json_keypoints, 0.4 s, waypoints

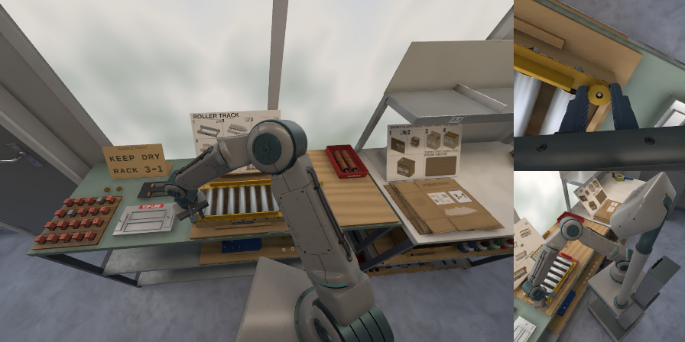R 232 502 89, -1 0 -100, -80 60 1, 23. Base. Head 18 48. Camera -2 175 733, 64 21 -74, 31 -95 0
{"arm": {"points": [232.8, 502.1, 209.4, 249.2, 488.8, 89.3, 214.5, 515.0, 89.5]}, "base": [0.0, 0.0, 0.000], "head": [0.314, 0.837]}

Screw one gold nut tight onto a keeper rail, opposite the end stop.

{"arm": {"points": [232.5, 501.3, 210.2, 231.6, 481.5, 90.2, 232.5, 521.0, 90.2]}}
